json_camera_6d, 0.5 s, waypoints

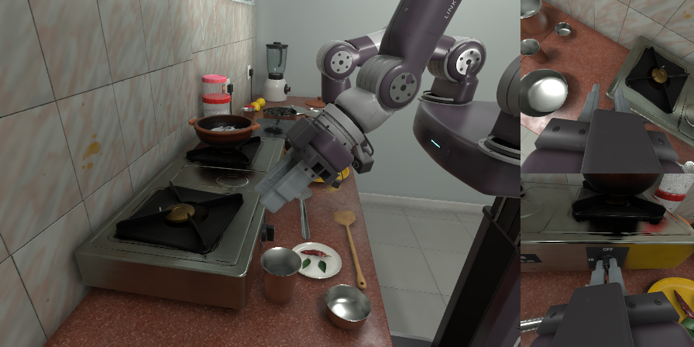R 88 -13 993, -90 22 37, 16 -63 76, 11. L 13 32 455, -70 69 18, -21 -44 87, 28. Base. Camera 511, 2 -90 -44
{"right": {"position": [0.088, -0.013, 0.993], "rotation": [-0.403, -0.742, -0.536, 0.160, -0.634, 0.757], "gripper": 0.011}, "left": {"position": [0.013, 0.032, 0.455], "rotation": [-0.678, -0.578, -0.454, -0.209, -0.441, 0.873], "gripper": 0.028}, "base": [0.000, 0.000, 0.000]}

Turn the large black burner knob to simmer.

{"right": {"position": [0.084, -0.011, 0.994], "rotation": [-0.336, -0.113, -0.935, 0.010, -0.993, 0.116], "gripper": 0.008}, "left": {"position": [0.012, 0.031, 0.456], "rotation": [-0.677, -0.580, -0.453, -0.204, -0.444, 0.873], "gripper": 0.028}, "base": [0.000, 0.001, 0.000]}
